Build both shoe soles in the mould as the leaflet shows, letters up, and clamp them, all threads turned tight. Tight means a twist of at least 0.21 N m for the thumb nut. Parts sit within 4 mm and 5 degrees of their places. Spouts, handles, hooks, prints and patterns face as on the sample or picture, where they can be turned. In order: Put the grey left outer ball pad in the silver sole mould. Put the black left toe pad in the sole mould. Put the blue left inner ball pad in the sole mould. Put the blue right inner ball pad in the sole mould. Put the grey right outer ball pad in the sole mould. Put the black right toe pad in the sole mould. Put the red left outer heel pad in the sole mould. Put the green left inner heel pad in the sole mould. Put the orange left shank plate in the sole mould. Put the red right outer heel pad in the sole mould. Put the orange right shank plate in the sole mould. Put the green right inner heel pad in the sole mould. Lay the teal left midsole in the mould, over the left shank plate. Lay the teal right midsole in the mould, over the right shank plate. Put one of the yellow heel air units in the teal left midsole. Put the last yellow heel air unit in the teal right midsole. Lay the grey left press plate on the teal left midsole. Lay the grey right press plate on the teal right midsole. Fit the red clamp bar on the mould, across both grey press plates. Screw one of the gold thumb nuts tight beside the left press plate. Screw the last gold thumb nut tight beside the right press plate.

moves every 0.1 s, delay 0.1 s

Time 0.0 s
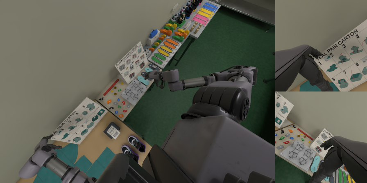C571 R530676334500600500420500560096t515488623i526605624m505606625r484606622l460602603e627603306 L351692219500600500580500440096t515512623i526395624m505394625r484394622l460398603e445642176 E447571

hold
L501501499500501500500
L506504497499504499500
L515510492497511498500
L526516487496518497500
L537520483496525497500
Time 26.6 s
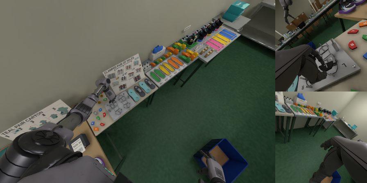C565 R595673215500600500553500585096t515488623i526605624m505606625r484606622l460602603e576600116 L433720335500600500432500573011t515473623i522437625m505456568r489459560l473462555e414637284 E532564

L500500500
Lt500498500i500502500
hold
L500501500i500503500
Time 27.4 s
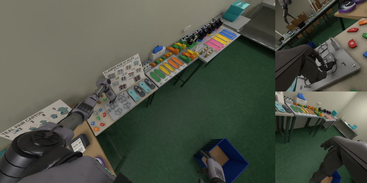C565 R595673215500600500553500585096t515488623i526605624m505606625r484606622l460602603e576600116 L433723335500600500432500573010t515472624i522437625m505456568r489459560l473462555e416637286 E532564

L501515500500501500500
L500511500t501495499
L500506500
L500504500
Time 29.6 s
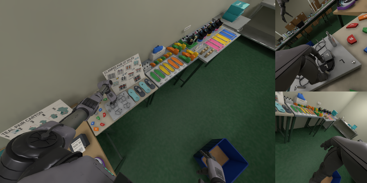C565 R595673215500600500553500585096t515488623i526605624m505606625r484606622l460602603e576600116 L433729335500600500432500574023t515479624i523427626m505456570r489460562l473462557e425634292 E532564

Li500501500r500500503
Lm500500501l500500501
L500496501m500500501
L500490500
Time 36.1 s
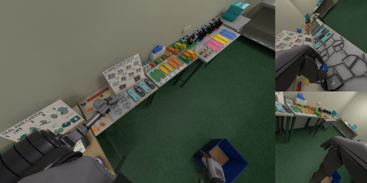C565 R595673215500600500553500585096t515488623i526605624m505606625r484606622l460602603e576600116 L440720328492599511427502431012t514473624i522436626m505456569r489459561l473462555e397643238 E532564

L502509502494501508500
L504515503493501510500
L503518502493500510500
L502515501
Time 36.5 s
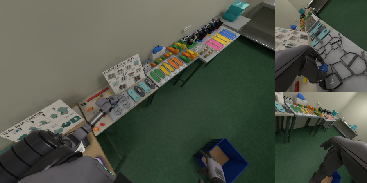C565 R595673215500600500553500585096t515488623i526605624m505606625r484606622l460602603e576600116 L440723329484599505427492432012t514473624i522436626m505456569r489459561l473462555e402646240 E532564

L501510501
L499506500500500501500
L499504500
hold
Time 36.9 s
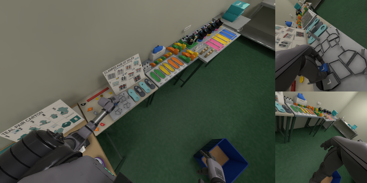C565 R595673215500600500553500585096t515488623i526605624m505606625r484606622l460602603e576600116 L441728329478598501428485432012t514473624i522436626m505456569r489459561l473462555e408648243 E532564

hold
hold
Lt501498499i500502499
Lt500501500i500501500
Li500499500
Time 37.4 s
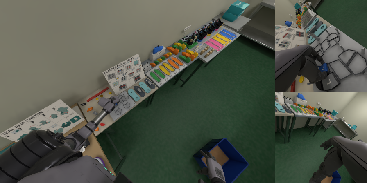C565 R595673215500600500553500585096t515488623i526605624m505606625r484606622l460602603e576600116 L441729329478598501428485432013t515474624i522436626m505456569r489459561l473462555e408648243 E532564

Lt500501500
Lt500501500i500499500
Lt500502500i500498500
Lt500506500i501494500
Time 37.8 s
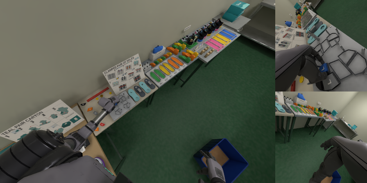C565 R595673215500600500553500585096t515488623i526605624m505606625r484606622l460602603e576600116 L441729329478598501428485432014t515475624i522435626m505456569r489459561l473462555e408648243 E532564

Lt500510500i501489500m500500503r500501503l500501502
Lt500511500i501489499m500500504r500501504l500501503
Lt501511500i501491499m500500504
Lm500500503r500500502l500500502
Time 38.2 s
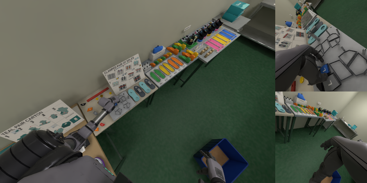C565 R595673215500600500553500585096t515488623i526605624m505606625r484606622l460602603e576600116 L441728329478598501428485432024t515480624i523424625m505456572r489460564l473463558e408648243 E532564

Lt500501501i500500501r500500502
Lt500495501i500502501l500500501
Li500503501
Lt500496500
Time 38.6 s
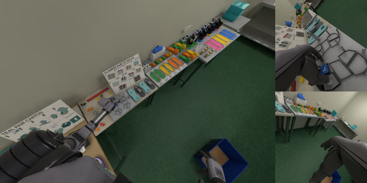C565 R595673215500600500553500585096t515488623i526605624m505606625r484606622l460602603e576600116 L441728329479598501428485432028t515483625i523424625m505456574r489460566l473462559e408648243 E532564

Li500503500
hold
Li500503500
L500499499
L500493499
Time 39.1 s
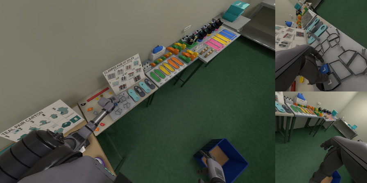C565 R595673215500600500553500585096t515488623i526605624m505606625r484606622l460602603e576600116 L441728329478598501428485432024t515480625i523427626m505456574r489460566l473463559e408648243 E532564

L499484499
L498475500i500499500
L490474499500502499500
L480479497500505498500
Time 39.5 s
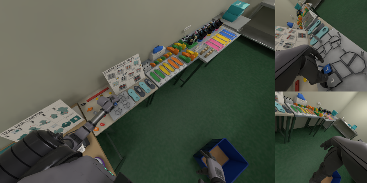C565 R595673215500600500553500585096t515488623i526605624m505606625r484606622l460602603e576600116 L440721329478598501428485432023t515480625i523427626m505456574r489460566l473463559e405647242 E532564

L467488494499507497500
L458495490499509497500
L454499486499510496500
L455500483499511496500
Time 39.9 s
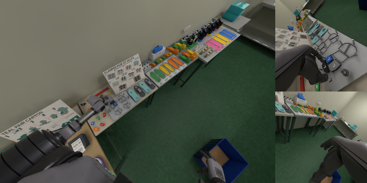C565 R595673215500600500553500585096t515488623i526605624m505606625r484606622l460602603e576600116 L426717326482598503420487441024t515480625i523427626m505456574r489460566l473463559e387638243 E532564

L458500480499511496500
L461500478499511496500
L462500474499511496500
L464500471498511496500
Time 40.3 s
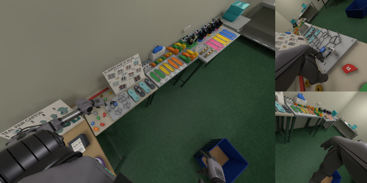C565 R595673215500600500553500585096t515488623i526605624m505606625r484606622l460602603e576600116 L409717317488599504411491454024t515480625i523427626m505456574r489460566l473463559e368620246 E532564

L469501468498511496500
L471502465498511496500
L474506462497511496500
L477513461497511497500
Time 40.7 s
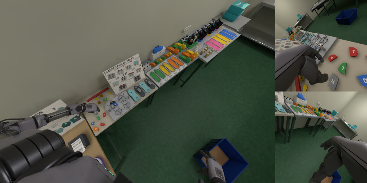C565 R595673215500600500553500585096t515488623i526605624m505606625r484606622l460602603e576600116 L397717304494600504405495469024t515480625i523427626m505456574r489460566l473463559e358603253 E532564

L481520458497511496500
L483527455497511496500
L488526462498509497500
L493520473498507498500
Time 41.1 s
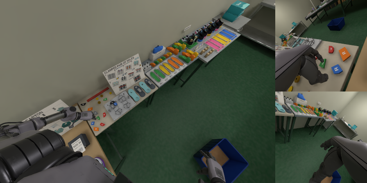C565 R595673215500600500553500585096t515488623i526605624m505606625r484606622l460602603e576600116 L389725289498600502402499482024t515480625i523427626m505456574r489460566l473463559e358605249 E532564

L496512484
hold
hold
L500500500
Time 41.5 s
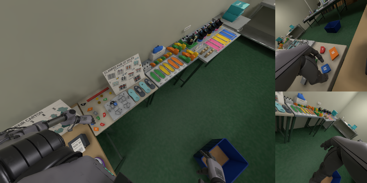C565 R595673215500600500553500585096t515488623i526605624m505606625r484606622l460602603e576600116 L387730281500600500401500488024t515480625i523427626m505456574r489460566l473463559e361610245 E532564

hold
hold
L500506501500501500500t500496500i500504500
L501511501t500494500i500505500
L502511500i500505500
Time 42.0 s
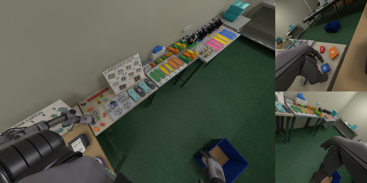C565 R595673215500600500553500585096t515488623i526605624m505606625r484606622l460602603e576600116 L387732281500600500401500489021t515479625i523429626m505456574r489460566l473463559e362611245 E532564

Lt500495500i500505500
L499501500t500495500i500505500
Li500505500
Lt500494500i500506500
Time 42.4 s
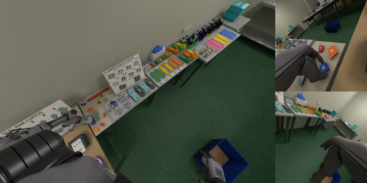C565 R595673215500600500553500585096t515488623i526605624m505606625r484606622l460602603e576600116 L387734281500600500401500489014t515474625i522434626m505456574r489460566l473463559e364614244 E532564

Lt500496499i500505499r500500499
Lt500495498m500500497r500500497l500500498
Li500505498
L501501500m500500497r500500497l500500497
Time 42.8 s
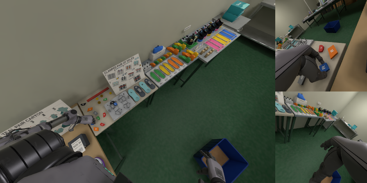C565 R595673215500600500553500585096t515488623i526605624m505606625r484606622l460602603e576600116 L387734281500600500401500489012t515473625i522435626m505456573r489460565l473462559e364614244 E532564

L504496504m500500497r500500497
L510489509
L518478517500499500500i500504499m500500498r500499498l500499499
L525470523500498500500
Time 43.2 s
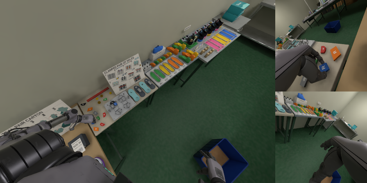C565 R595673215500600500553500585096t515488623i526605624m505606625r484606622l460602603e576600116 L390731283500600500401500489012t514473624i522436626m505456569r489460561l473462556e363613245 E532564

L530465527500497500500
L531464528500497500500
L532466529500496500500
L533469530500494500500
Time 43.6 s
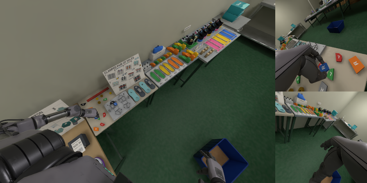C565 R595673215500600500553500585096t515488623i526605624m505606625r484606622l460602603e576600116 L402717294500600500401499485012t514473624i522435626m505456568r488459560l473462555e358603252 E532564

L534476530500493499500
L535482530500492499500
L535490531500491500500t502495500m500500499l500500499
L535495531500490500500
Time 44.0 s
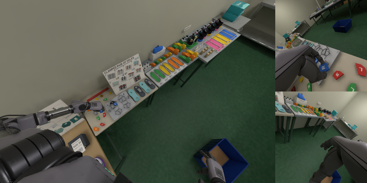C565 R595673215500600500553500585096t515488623i526605624m505606625r484606622l460602603e576600116 L414708305500600499403500477012t514473624i522435626m505456568r488459560l473462555e358601256 E532564

L534499531501490500500
L533501531501489500500
L534503530501488500500
L535505531500486500500
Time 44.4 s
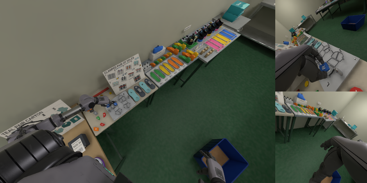C565 R595673215500600500553500585096t515488623i526605624m505606625r484606622l460602603e576600116 L428707318500600499407500463012t515473625i522435626m505456567r488459560l473462554e368619251 E532564

L534511531500486500500
L533516531501485500500
L532522528501485500500
L529525525501486501500
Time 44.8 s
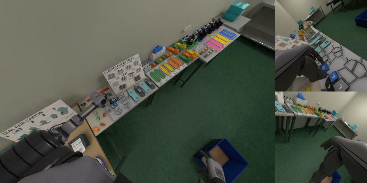C565 R595673215500600500553500585096t515488623i526605624m505606625r484606622l460602603e576600116 L444712332501600499418500443012t515473625i522435626m505456567r488459560l473462554e388638250 E532564

L522522520500489501500
L515515513500493500500
L505508506501496500500
L501504502
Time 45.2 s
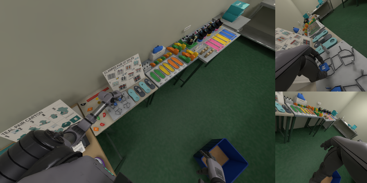C565 R595673215500600500553500585096t515488623i526605624m505606625r484606622l460602603e576600116 L452720340501600499426500432012t515473625i522435626m505456567r488459560l473462554e406646253 E532564

hold
hold
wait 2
L500505500
L500510500500499500500
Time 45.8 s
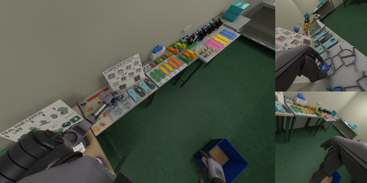C565 R595673215500600500553500585096t515488623i526605624m505606625r484606622l460602603e576600116 L452720340500600500427500432012t515473625i522435626m505456567r488459560l473462554e408647253 E532564

L500515500
L500518501500499500500
L499515501
L499510500
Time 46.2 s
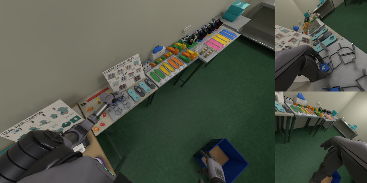C565 R595673215500600500553500585096t515488623i526605624m505606625r484606622l460602603e576600116 L452726340500600500428500431012t515473625i522435626m505456567r488459560l473462554e410647253 E532564

L499506500
L500504500
hold
hold
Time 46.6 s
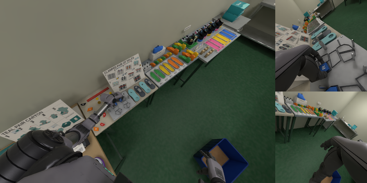C565 R595673215500600500553500585096t515488623i526605624m505606625r484606622l460602603e576600116 L452729340500600500428500431012t515473625i522436625m505456567r488459560l473462554e412648254 E532564

Lt500496499i500502500
L501501500t500499500i500501500
Lt500501500i500499500
hold
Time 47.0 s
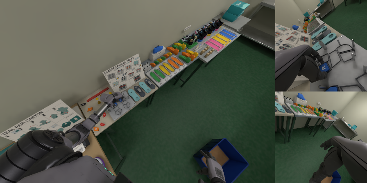C565 R595673215500600500553500585096t515488623i526605624m505606625r484606622l460602603e576600116 L452729340500600500428500431013t515474625i522436625m505456567r488459560l473462554e412648254 E532564

Li500498500
Lt501500500i500497500
Lt501502500i501495501
Lt500507499i501490500m500500502r500500502l500500502
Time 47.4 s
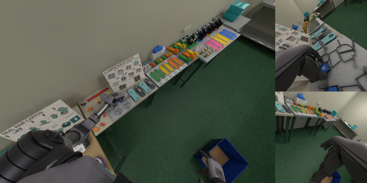C565 R595673215500600500553500585096t515488623i526605624m505606625r484606622l460602603e576600116 L452729340500600500428500431014t515476625i522436625m505456567r488459560l473462554e412648254 E532564

Lt500509499i502484501m500500504r500501504l500501503
Lt500510499i502478500m500500505r500501504l500501504
Lt500509500i503474501m500500504r500501503
Li501487500m500500503r500500502l500500502
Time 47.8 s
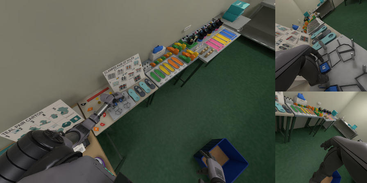C565 R595673215500600500553500585096t515488623i526605624m505606625r484606622l460602603e576600116 L452729340500600500428500431028t515484624i523425625m505457571r489460564l473462557e412648254 E532564

Lt500503500i500501500
Li500507501
L500499500
L500495500i500503500
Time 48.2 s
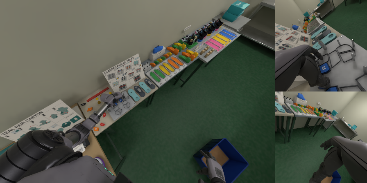C565 R595673215500600500553500585096t515488623i526605624m505606625r484606622l460602603e576600116 L452729340500600500428500431038t515490624i524416626m505457574r489460566l473462559e412648254 E532564

L499489499500499500500
L495480497500496500500
L489473494500491501500
L478472489500483501500
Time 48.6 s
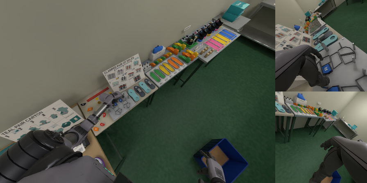C565 R595673215500600500553500585096t515488623i526605624m505606625r484606622l460602603e576600116 L451723339500600500430500428037t515490624i524418625m505457574r489460566l473462559e410647252 E532564

L470475484500475500500
L464482479500469500500
L460488477500465500500
L458495476500464500500
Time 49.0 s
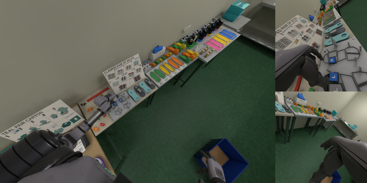C565 R595673215500600500553500585096t515488623i526605624m505606625r484606622l460602603e576600116 L441715334500600499455499411037t515490624i524418625m505457574r489460566l473462559e398644241 E532564

L457499475501463500500
L456502475501463501500
L456504474500462501500
L457508476500463501500
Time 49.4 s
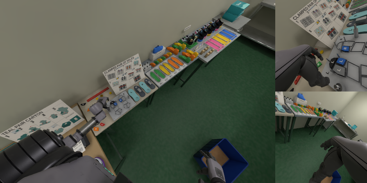C565 R595673215500600500553500585096t515488623i526605624m505606625r484606622l460602603e576600116 L421713323500600500511500401037t515490624i524418625m505457574r489460566l473462559e391639229 E532564

L456513475500463501500
L456521475500463501500
L458525476500465500500
L461527477500467501500
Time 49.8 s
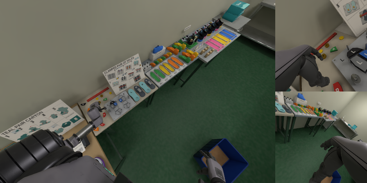C565 R595673215500600500553500585096t515488623i526605624m505606625r484606622l460602603e576600116 L406718314500600500553500415037t515490624i524418625m505457574r489460566l473462559e388637225 E532564

L463527478500469501500
L472521484500476501500
L481514490500484500500
L490508495500491500500
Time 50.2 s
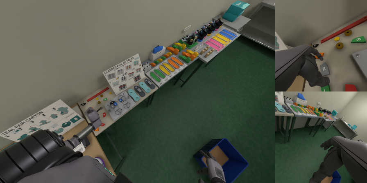C565 R595673215500600500553500585096t515488623i526605624m505606625r484606622l460602603e576600116 L390729305500600500585500447037t515490624i524418625m505457574r489460566l473462559e390638225 E532564

hold
hold
hold
L500506501i500502500
